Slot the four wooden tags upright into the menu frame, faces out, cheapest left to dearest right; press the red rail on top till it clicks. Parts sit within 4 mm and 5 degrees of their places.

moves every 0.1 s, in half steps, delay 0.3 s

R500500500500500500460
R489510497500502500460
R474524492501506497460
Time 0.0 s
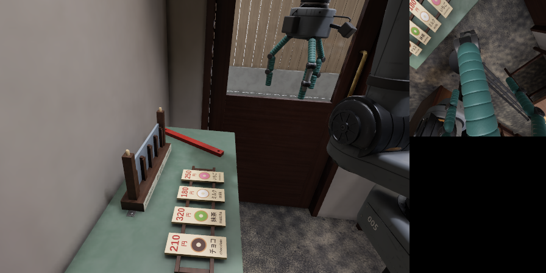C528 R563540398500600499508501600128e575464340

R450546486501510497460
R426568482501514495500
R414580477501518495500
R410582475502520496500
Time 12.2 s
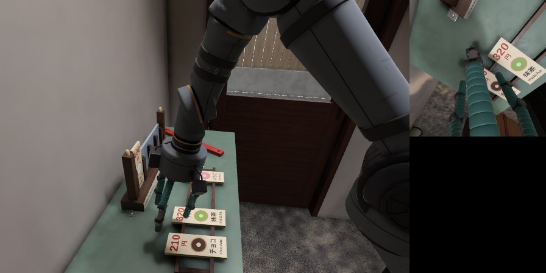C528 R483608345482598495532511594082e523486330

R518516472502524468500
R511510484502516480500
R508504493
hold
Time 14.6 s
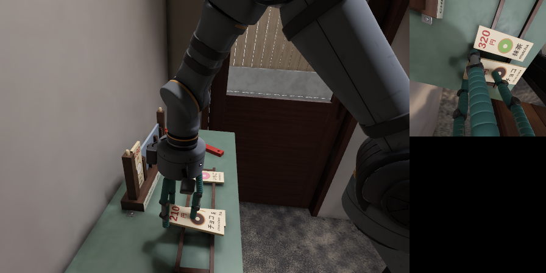C528 R488603346490599498556507582065e522483326

R472446578502504550500
R469442584502502553500
R468438587501504556500
R469438589502504557500
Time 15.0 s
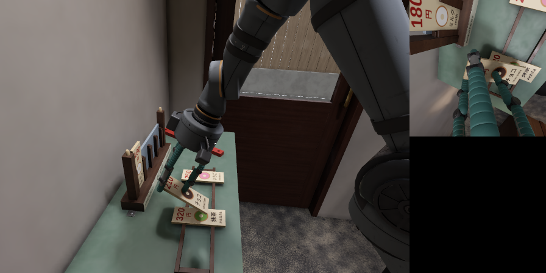C528 R483594360461592499554523580065e535480331

R471436588502504557500
R470438586502504557500
R469438584502504557500
R467444574500506554500
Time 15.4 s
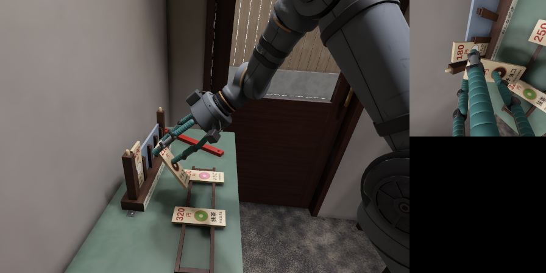C528 R477582378429570501544543579065e545485341

R461456552500504547500
R455468530500502539500
R453480512500502531500
R464488503499502522500
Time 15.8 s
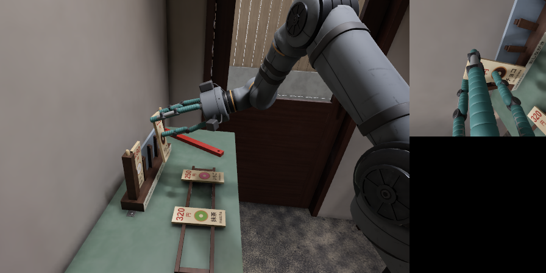C528 R470568397406532506524558578065e549497354

R480494498
hold
hold
hold
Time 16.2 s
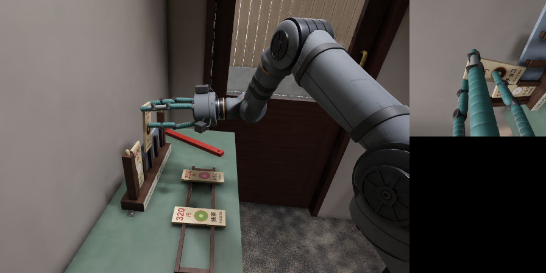C528 R461564401401513507513561578065e545507360

hold
R493506500
R488508500498502501500
R489510502
R494510501
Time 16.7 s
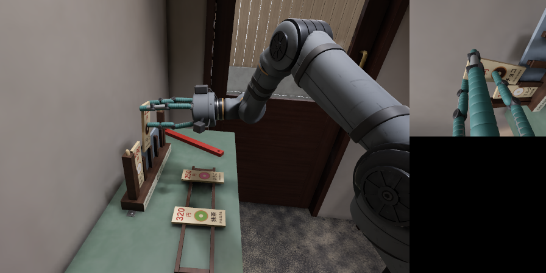C528 R461564400401513507513561578065e545508360

R499508505
R499508510
R500508507503500501500
R499508503
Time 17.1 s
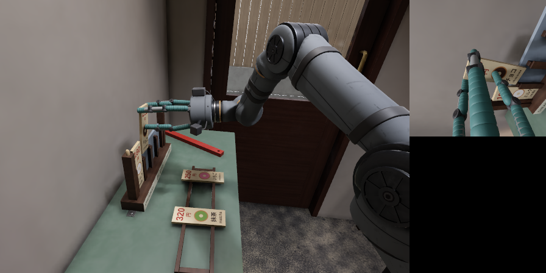C528 R459565401401513508514562577065e543510360

R500510496507500500500
R501512490512500500500
R500508493
hold
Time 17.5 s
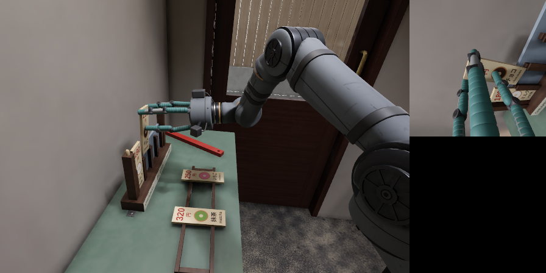C528 R459567402401513508514561578065e543511361

hold
hold
R499510494508500498500
R496520486511500496500
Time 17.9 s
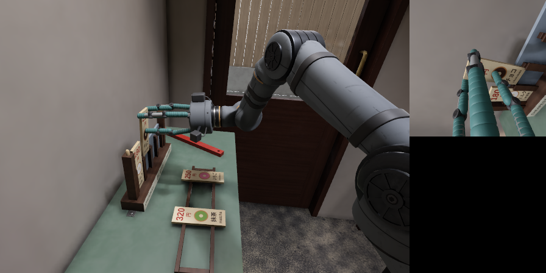C528 R459569400401512508514557581065e543512360

R496534489510502497500
R496544493506500499500
R498552497
R499554498
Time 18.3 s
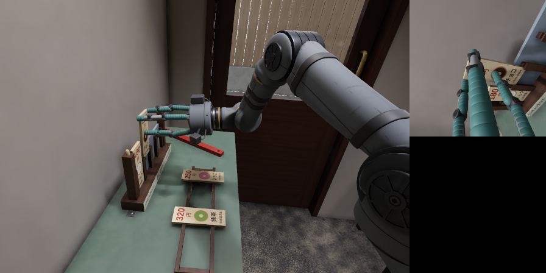C528 R459570399401513508514555583065e543513359

R500544500497500499500
R500534500
R502526499
R501522497
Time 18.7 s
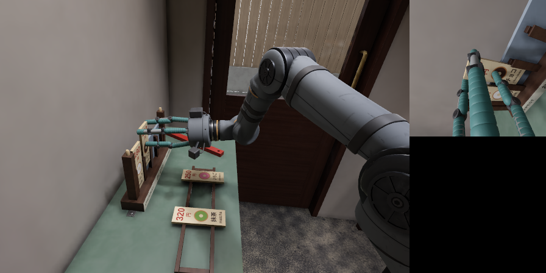C528 R459581398401514509515551585065e542521361

R499512498
hold
hold
hold
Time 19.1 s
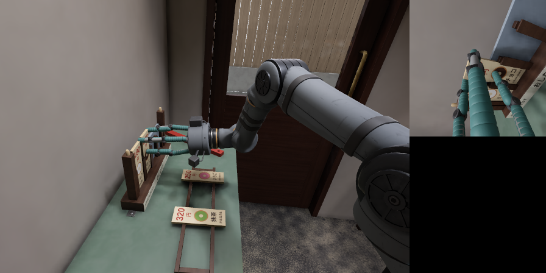C528 R459588398401514509515552584065e541526362

hold
R502500499500500500510
R500500500500500500506
hold
R500500500
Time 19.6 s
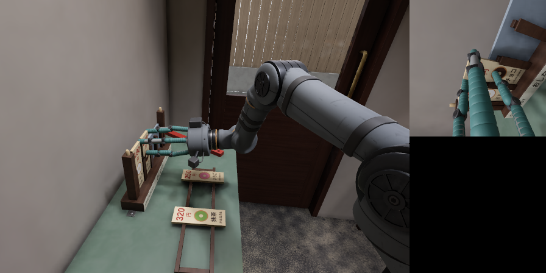C528 R459588398401514509515552584065e541526363

R504500500
R520498498
R535498495498500497511
R543504497498500485500
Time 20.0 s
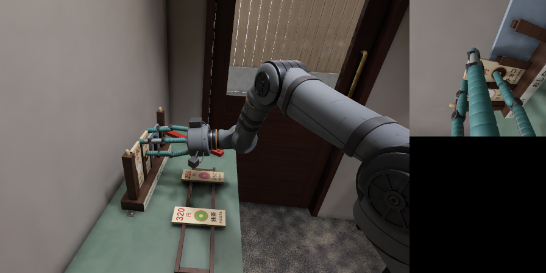C528 R459588398401514509515552584071e541526363

R543514502499498471500
R538526505498498459500
R532534506498498450500
R526534505496498447500
